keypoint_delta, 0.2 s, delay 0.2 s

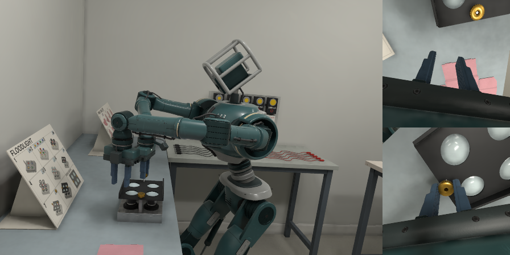R -151 451 1187, 1 100 -1, -21 -1 -98, 25. L -201 403 972, 0 100 2, 95 1 -33, 36. Base. Camera 574, 2 20 98, 100 -9 0

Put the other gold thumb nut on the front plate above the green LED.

R500505500499500491503500510 L500500500500500500500500500 B500500500
